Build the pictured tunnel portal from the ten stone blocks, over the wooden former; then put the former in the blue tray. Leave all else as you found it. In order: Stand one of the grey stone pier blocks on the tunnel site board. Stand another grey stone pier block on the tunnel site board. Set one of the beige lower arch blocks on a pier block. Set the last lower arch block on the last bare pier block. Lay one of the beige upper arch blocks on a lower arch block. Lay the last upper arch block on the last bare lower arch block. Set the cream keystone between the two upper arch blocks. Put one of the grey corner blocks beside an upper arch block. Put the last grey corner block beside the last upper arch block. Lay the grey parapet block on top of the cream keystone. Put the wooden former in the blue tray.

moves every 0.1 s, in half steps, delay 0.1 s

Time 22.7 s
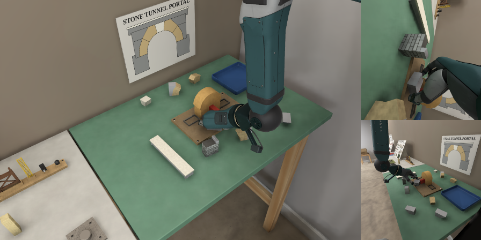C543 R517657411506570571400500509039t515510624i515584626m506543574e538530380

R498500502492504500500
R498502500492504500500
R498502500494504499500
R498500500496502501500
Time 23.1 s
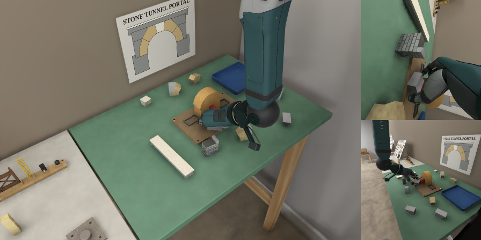C543 R517658411508575566401500512039t515510624i515584626m506543574e538528380

hold
hold
Rt500506500i500496500
hold
Ri500495500
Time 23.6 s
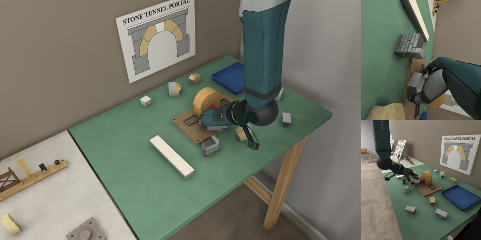C543 R517658411509576565401500513038t515510624i515584626m506543574e538527380

Rt500504500i500495500
Ri500495500
Rt500503500i500495500
Rt500504500i500494500
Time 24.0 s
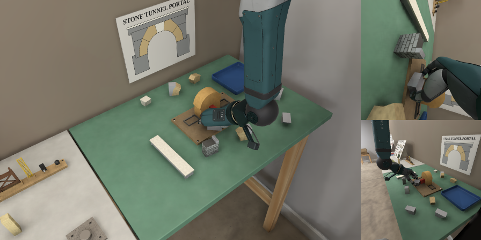C543 R517658411509576565401500513029t515516624i515577626m506543574e538527380

Rt500499500i500494500
Rt501501500i501497500
Rt501505499i501494499m500500498
Rt501507499i501496499m500500497
Rt500508499i500495499m500500497
Rm500500497
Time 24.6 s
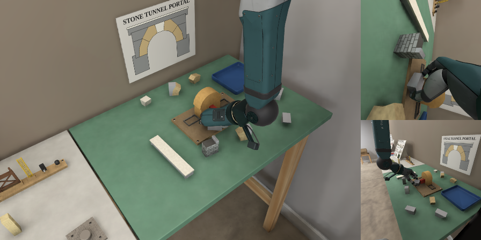C543 R517658411509576565401500513026t515517624i515573626m506543572e538527380

Ri500494499m500500497
Rm500500497
hold
Rm500501498
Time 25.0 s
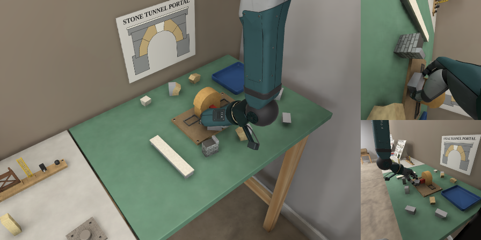C543 R517658411509576565401500513026t515518624i515573625m506544568e538527380

R500498500
R499488496
R501472494500498498500
R498450490497498497500
R493434489492498494500
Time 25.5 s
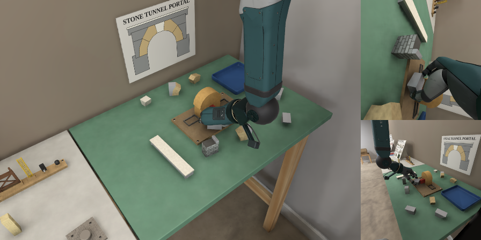C543 R517655411509576565401501512026t515518624i515573625m506545567e538525380

R479438488487494489500
R462456484482490484500
R437484485479488480500
R420504489482486482500
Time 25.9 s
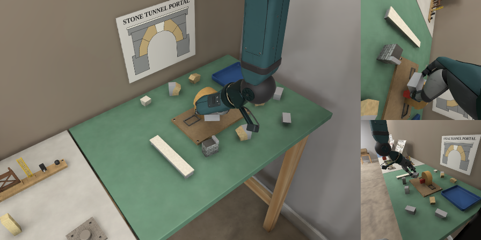C543 R513644408512580559401509508026t515518624i515573625m506545567e539509374

R408518502490486490500
R406524511498488500500
R406526521506492509500
R406524527509492514500
